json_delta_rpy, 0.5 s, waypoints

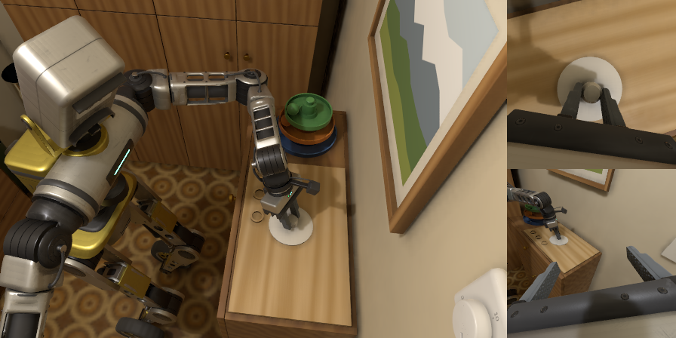R 352 -382 286, 66 71 -25, 73 -53 42, 110. L 506 52 42, 32 -12 -94, -34 -94 0, 31. Base. Camera 522 -406 881, -14 57 -81, 97 26 1

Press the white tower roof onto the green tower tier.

{"left": {"position": {"x": -0.6, "y": 9.9, "z": 21.6}, "rotation": {"roll": 0.0, "pitch": 0.1, "yaw": 1.0}, "grip": 0.19}, "base": {"forward": 0.1, "left": 0.0, "turn_left": 0.0}}
